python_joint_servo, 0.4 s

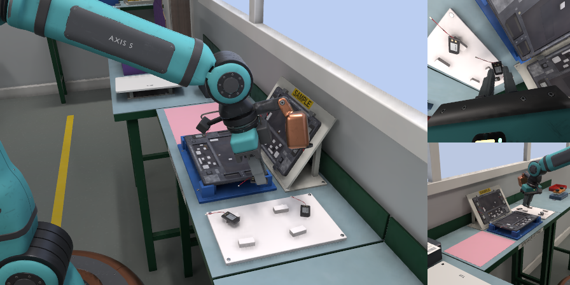R joints 23 -13 127 -2 47 15, 518 -204 68, 27 -15 -95, 60 80 5, 19. Camera 100 -768 525, 42 77 -48, 87 -49 -3
arm.servo_j([0.407, -0.219, 2.225, -0.039, 0.828, 0.269])
arm.gripper.move(0.019)

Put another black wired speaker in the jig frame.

arm.servo_j([0.274, -0.217, 2.249, -0.053, 0.772, -0.022])
arm.gripper.move(0.014)
